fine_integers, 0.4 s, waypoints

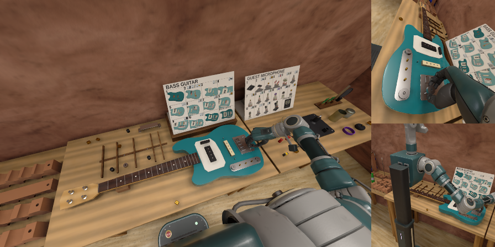R 356 -482 101, 0 -1 -100, 50 87 -1, 17, tips 15 31 124, 23 64 126, 6 63 125, -11 43 56, -22 42 51. Base. Head -17 53. Camera 122 -29 770, 58 -18 -80, -30 -95 0
35551,-48204,10091,8080,30323,-101,1731,1493,3125,12419,2321,6373,12555,591,6341,12471,-1056,4284,5565,-2183,4156,5057,0,0,0,-3013,9210

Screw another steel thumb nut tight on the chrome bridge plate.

35644,-48485,8807,8071,30310,-265,237,1601,4397,12035,2203,5564,12330,588,5882,12283,-989,4233,5616,-2140,4153,5061,66,102,7,-3033,9210
